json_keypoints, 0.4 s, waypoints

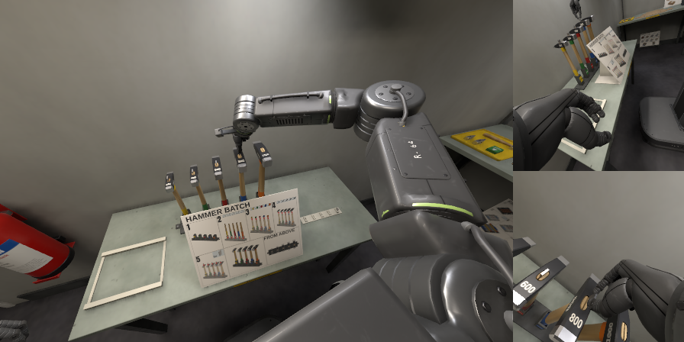R 605 -189 388, 0 0 -100, 99 -15 0, 3, tips 13 27 104, 13 49 105, 6 38 53, -8 36 47, -18 35 43. L 341 443 236, -34 -18 -92, -57 82 4, 23, tips 13 -21 105, 20 -58 105, 5 -57 105, -8 -34 55, -18 -33 49. Base. Head -25 44. Camera 128 -33 761, 65 -31 -70, -43 -90 0
{"right": {"points": [605.5, -188.6, 508.1, 593.4, -186.9, 388.2, 616.5, -190.4, 388.1], "thumb": [12.9, 27.1, 104.2], "index": [13.2, 48.6, 105.5], "middle": [5.7, 37.6, 52.6], "ring": [-8.1, 35.6, 46.8], "little": [-18.4, 34.7, 42.6]}, "left": {"points": [381.4, 465.2, 346.7, 328.8, 461.1, 236.8, 353.4, 425.4, 234.9], "thumb": [12.8, -21.4, 104.7], "index": [19.6, -57.5, 105.4], "middle": [5.2, -57.3, 105.3], "ring": [-8.4, -34.1, 55.0], "little": [-18.2, -33.4, 49.4]}, "base": [0.0, 0.0, 0.000], "head": [-0.441, 0.769]}

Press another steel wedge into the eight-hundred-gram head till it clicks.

{"right": {"points": [604.0, -190.2, 507.0, 593.4, -188.7, 387.0, 613.6, -191.7, 386.9], "thumb": [13.7, 39.5, 100.4], "index": [15.2, 35.9, 100.5], "middle": [5.7, 37.0, 53.2], "ring": [-8.2, 34.9, 47.4], "little": [-18.1, 34.7, 42.6]}, "left": {"points": [381.3, 465.1, 346.8, 328.7, 461.1, 236.8, 353.4, 425.4, 234.9], "thumb": [12.7, -21.5, 104.7], "index": [19.6, -57.7, 105.4], "middle": [5.2, -56.6, 105.2], "ring": [-8.5, -34.3, 54.9], "little": [-18.0, -33.5, 49.0]}, "base": [0.0, 0.2, 0.000]}
